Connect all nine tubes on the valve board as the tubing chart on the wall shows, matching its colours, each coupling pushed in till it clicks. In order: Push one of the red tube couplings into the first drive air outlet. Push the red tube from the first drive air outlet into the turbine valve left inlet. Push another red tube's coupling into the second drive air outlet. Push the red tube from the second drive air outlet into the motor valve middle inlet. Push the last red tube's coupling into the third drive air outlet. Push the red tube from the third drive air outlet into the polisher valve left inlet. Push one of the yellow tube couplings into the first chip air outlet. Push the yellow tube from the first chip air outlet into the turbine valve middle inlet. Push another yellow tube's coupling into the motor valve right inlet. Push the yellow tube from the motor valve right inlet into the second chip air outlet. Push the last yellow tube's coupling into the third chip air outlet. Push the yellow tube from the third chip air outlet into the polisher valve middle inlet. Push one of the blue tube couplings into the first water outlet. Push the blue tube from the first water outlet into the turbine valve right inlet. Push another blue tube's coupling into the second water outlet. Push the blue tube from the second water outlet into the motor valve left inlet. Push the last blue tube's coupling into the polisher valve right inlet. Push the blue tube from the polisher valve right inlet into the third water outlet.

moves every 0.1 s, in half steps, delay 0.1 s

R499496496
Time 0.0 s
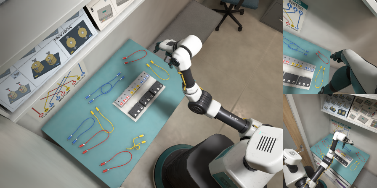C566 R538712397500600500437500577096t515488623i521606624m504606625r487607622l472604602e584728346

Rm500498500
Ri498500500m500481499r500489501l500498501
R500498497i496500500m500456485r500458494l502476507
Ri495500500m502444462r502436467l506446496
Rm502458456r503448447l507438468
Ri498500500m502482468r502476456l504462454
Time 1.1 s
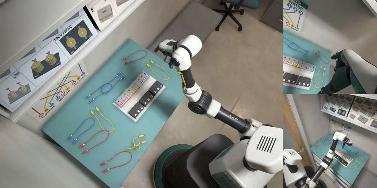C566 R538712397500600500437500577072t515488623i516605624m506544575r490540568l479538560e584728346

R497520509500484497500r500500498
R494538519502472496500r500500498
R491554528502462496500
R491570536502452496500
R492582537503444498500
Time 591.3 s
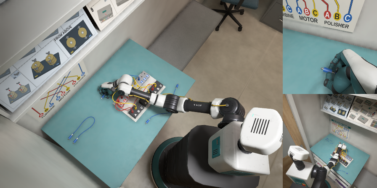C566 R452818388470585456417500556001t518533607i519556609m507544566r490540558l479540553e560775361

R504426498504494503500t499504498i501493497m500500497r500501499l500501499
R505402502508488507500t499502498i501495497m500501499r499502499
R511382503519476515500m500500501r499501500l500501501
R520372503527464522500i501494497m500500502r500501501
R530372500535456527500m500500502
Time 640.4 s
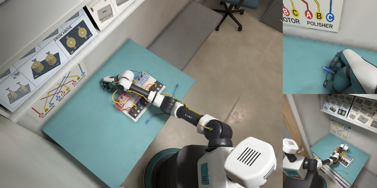C566 R453818401465585460425500566005t518532606i518561608m506543574r490540565l479539559e555774358

Ri501495500
Ri501495500
Ri501495500
Rt500501500i500499499
Rt500504499i500497498m500500499r500500499l500500499
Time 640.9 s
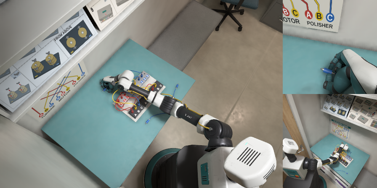C566 R453818401465585460425500566005t517529606i519554608m506543574r490540565l479539559e555774358

Rt501507499i501495497m500500497r500500497l500500497
Rt500506498i501494497l501500497
Rt500506498m500500497r500500497
Ri501493496m500500497r500500497l501501498
Rt500506497m500500497l500500498
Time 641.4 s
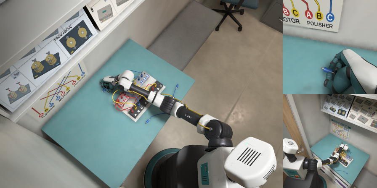C566 R453818401465585460425500566001t518533606i519555608m506544571r490540562l479539556e555774358

Ri501492496m500500497r500500497l500500498
Rm500500497r500500497l500500498
R503494497
R503478497m500500497r499501498l500501498
R504456498501500499500
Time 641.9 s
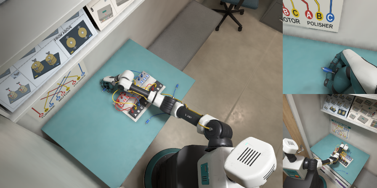C566 R453818401465585460425500566001t518534606i519556608m506544566r491540558l479540553e555774358

R506424503507500498500t500503498i501493497m500501497
R513402507517498494500i501494497m500501499r500502499l500501499
R526386516534496487500i501493497
R539380525547498481500t500504498i502492496
R551380528556502478500t500505497m500500499r500501499
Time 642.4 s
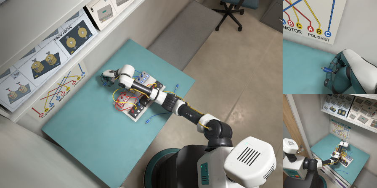C566 R457798404471592474424494564001t518534606i518556609m506545564r490542557l478541551e558773361

R558382526559506478500i502491495
R566388517560508477500
R575396510560510477500
R586410501561514475500
R597424495560516474500
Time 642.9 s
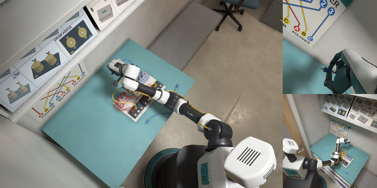C566 R473771411489596524425476562001t518534606i519556609m506544563r490543556l478541551e561773363

R607440485558518470500
R612452476557520468500
R616468460554520468500
R617480445550516470500
R609494427543512472500
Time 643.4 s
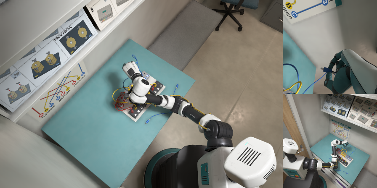C566 R501758407517573566427464558001t518534606i519556609m506544563r490543556l478541551e569780362

R599506414533510476500
R587526406520508478500
R577548405508506477500
R555574415495506473500
R530592430485506469500
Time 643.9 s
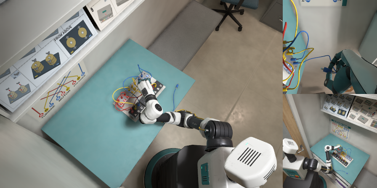C566 R524764387533554578424467556001t518534606i519556609m506544563r490543556l478541551e581797345

R505600450482504467500
R489598468482502467500
R485584481485502472500
R488562486489502479500t501503498i500493496
R495532490494502489500i500494496m500500501
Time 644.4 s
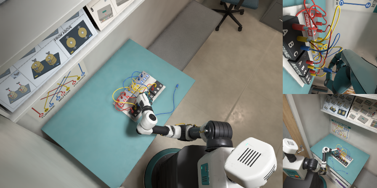C566 R524786377549553569421495560001t518534606i519556609m506544563r490543556l478541551e584805325

Rt501501499i500495497m500500502r500500502l500500501
Rm500500503r500499502l501500502
Rr500499502l501499502
Rm500500502r500499502
hold
R499496499
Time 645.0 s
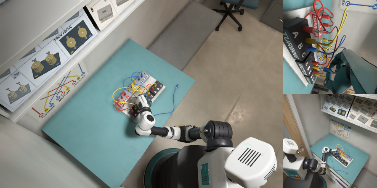C566 R524789376551553568421498561002t519533607i518556609m506544565r490542558l479541553e583805323

R497496500
hold
hold
hold
R500514497501500499500
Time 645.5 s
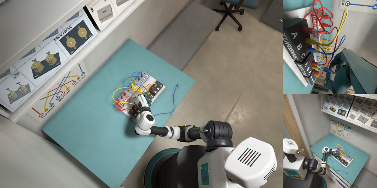C566 R524789377551553568421498561002t519533607i518556609m506544566r490541559l479540553e583805323

R499530499503502497500
R499536501
R497530503t499503498i501494497m500500501
R493524507
R490518510
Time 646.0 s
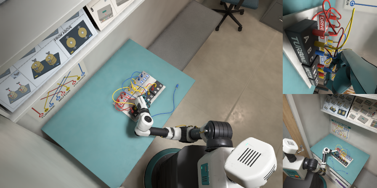C566 R523796377552551568421499562002t518533607i518556609m506544567r490541559l479540553e585805323

R488512513i501493497
R488506513i501494497
R490504510
R493502507
R496500504
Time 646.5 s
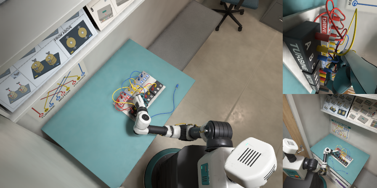C566 R520799381552551568421499562002t518533607i518556609m506544567r490541559l479540553e585805325

R496498502
hold
hold
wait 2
R499498499
R497500497
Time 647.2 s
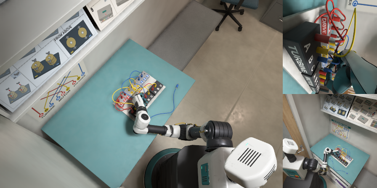C566 R519800381552551568421498562002t518533607i518556609m506544567r490541559l479540553e585804326

R497502497
R500504497
R501504499
R501504499
R500504497
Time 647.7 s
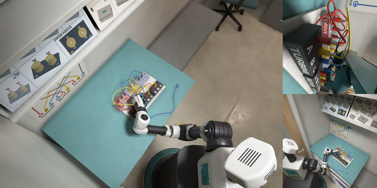C566 R519801381552552568421498562002t518533607i518556609m506544567r490541559l479540553e585805326

R498504496
R498502493i501493497
R498502493t501504498i502493496m500500499r500501499
Ri502492496m500500498r499501498l500501499
R500502497t501505497i502491495m500500497
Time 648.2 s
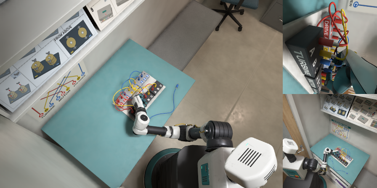C566 R518802381552552568421498562001t517533607i519556609m506544566r490542559l479540553e584805325

Rt501506497r500501498l500501498
Ri501491495m500501498r500501498
hold
Rt501513493i502485490m500500501r500500501
R501502496t503521487i504478483l500500501
Rt504525483i506474479m500500501r500500501
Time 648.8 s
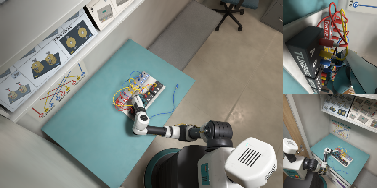C566 R518802381552552568421498562001t517534606i519555609m506545564r490543557l478542551e584805324

R501504496m500500499r500500499l501500500
R501506496t504526482l500500499
R503512497
R504518496i507474478
R504522496
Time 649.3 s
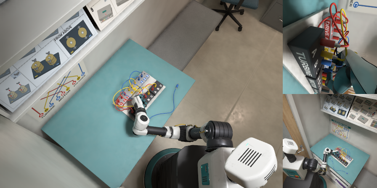C566 R518802380552552568421498562000t516535606i518556609m506544563r490543556l478542551e584805324

R505524494
R505526494
R505528494
hold
hold
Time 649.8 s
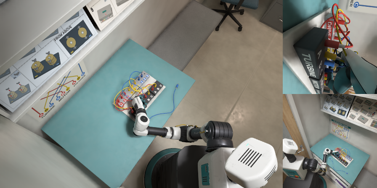C566 R519804380551552568421496562000t515536606i518556609m506544563r490543556l478542551e586805324

R507520498
hold
hold
R504520498
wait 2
R506510497t506522485i506475481
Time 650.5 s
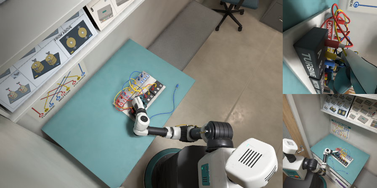C566 R519804380551553568421496562000t515536606i518556609m506544563r490543556l478542551e586805324

R506500497t504512494i503488490m500499504r500500503l501498502
R506496497t503498500i500504497m500498508r500497505l501499504
R503494494t502492501i499511499m500499507r500498505l501498505
R496480480t501490501i499512499r500499504
R494462465i499510500m500500502r500500503
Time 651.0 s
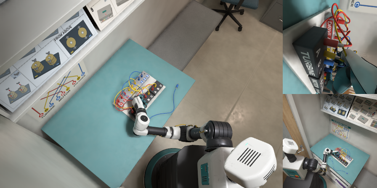C566 R519804380552552567421498562007t518531606i518563607m506543571r490540561l479540555e585805324

R519444447t500497500i499506500m500501504l500500502
R547430435t499500499r500500502
R559416437t500501499i500500501r500500502l500500502
R550404446i500497500r500500502l500500502
R519392465501502501500t500501500
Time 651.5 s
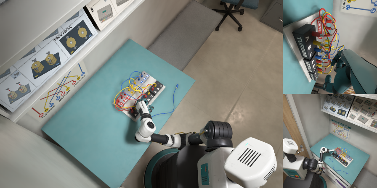C566 R526788367552552568421498561016t517526606i517570608m506544575r490540565l478539558e583806311

R483388486503504506500
R441406522506506517500i500499500
R410432550508508529500
R393450565507512539500
R389454561502516548500
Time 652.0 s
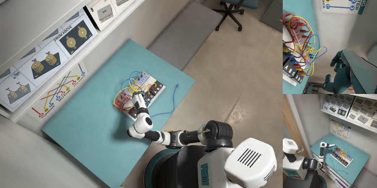C566 R515766370547556568425485565013t517527606i517568608m506544575r490540566l478539559e564799313

R388460541495520555500
R389466522489522561500
R397474502485524563500
R409478492481526562500
R426484483476530555500
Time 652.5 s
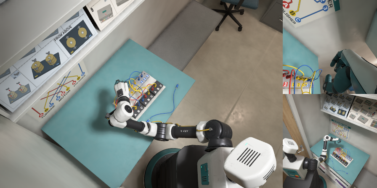C566 R487759377527579555453461579013t517527606i517568608m506544575r490540566l478539559e544785321

R443486482472532545500
R460486482474528533500
R474486484478522523500
R488490489488514513500
R497494494495506506500
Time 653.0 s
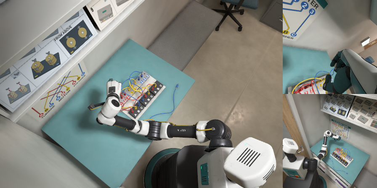C566 R475757373511594533485469594013t517527606i517568608m506544575r490540566l478539559e532772319

hold
hold
hold
E508499
E531497
E564495
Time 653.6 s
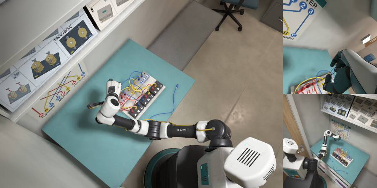C566 R474757373510594532487470594013t517527606i517568608m506544575r490540566l478539559e532770319

E596492
E619490
E626489
E616490
E591492
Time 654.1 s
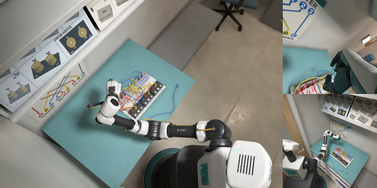C566 R474757373510594532487470594013t517527606i517568608m506544575r490540566l478539559e532770319

E556495
hold
hold
hold
hold
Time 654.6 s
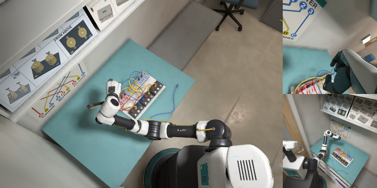C566 R474757373510594532487470594013t517527606i517568608m506544575r490540566l478539559e532770319

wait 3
B498500494
B495499483
B491498471
B488497459
B485497449
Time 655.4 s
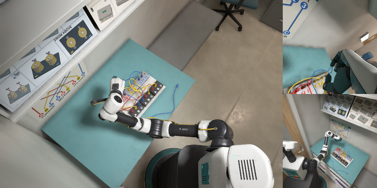C566 R481758379512594531491470595013t517527606i517568608m506544575r490540566l478539559e537771323

B482497441
B480497434
R501494496 B478497428
B477496425
B477496424
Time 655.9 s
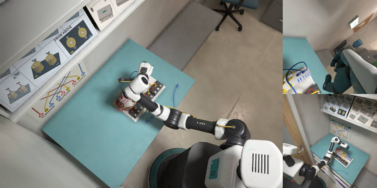C566 R522757405519594528514470594013t517527606i517568608m506544575r490540566l478539559e563771338

B478497425
B478497428
B479496432
B482497439
B485497448
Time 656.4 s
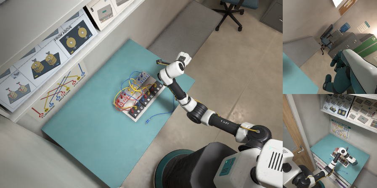C566 R577757422525594521539470587013t517527606i517568608m506544575r490540566l478539559e597770346

B487497457
B491498469
B494499480
hold
hold
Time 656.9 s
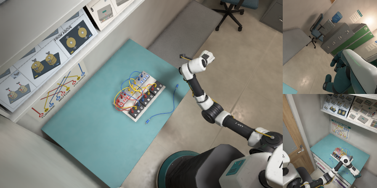C566 R608757425528594517552470580013t517527606i517568608m506544575r490540566l478539559e616770347

hold
hold
hold
hold
R480526496515504508500
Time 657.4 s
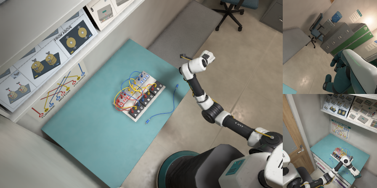C566 R607757425528594517552470580013t517527606i517568608m506544575r490540566l478539559e616770347

R458562494528510518500
R442594484537520529500
R438602477538526539500
R440608464535534544500
R445608454527538548500
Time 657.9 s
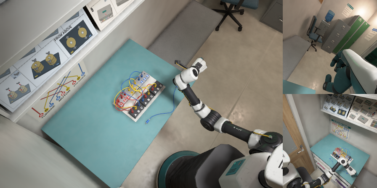C566 R597774423515592535566464566013t517527606i517568608m506544575r490540566l478539559e616780336

R449600446522544547500
R452592441518546545500
R461578439514546541500
R471566441507544536500
R480548449502538527500
